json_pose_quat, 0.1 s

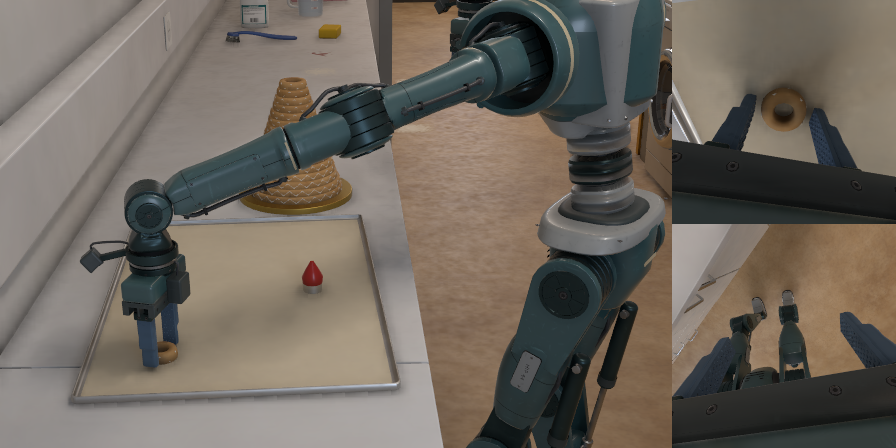R 314 -161 222, 0 0 -100, 0 -100 0, 110. L 323 744 21, 0 0 -100, 33 -94 0, 57. Base. Camera -583 1612 689, 53 -76 -37, -82 -57 -1
{"right": {"position": [0.314, -0.161, 0.222], "rotation": [0.000, -1.000, 0.000, 0.000], "gripper": 0.110}, "left": {"position": [0.323, 0.744, 0.021], "rotation": [0.001, 0.986, 0.169, 0.001], "gripper": 0.057}, "base": [0.000, 0.000, 0.000]}

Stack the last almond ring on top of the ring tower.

{"left": {"position": [0.322, 0.744, 0.018], "rotation": [0.000, 0.986, 0.168, 0.000]}}
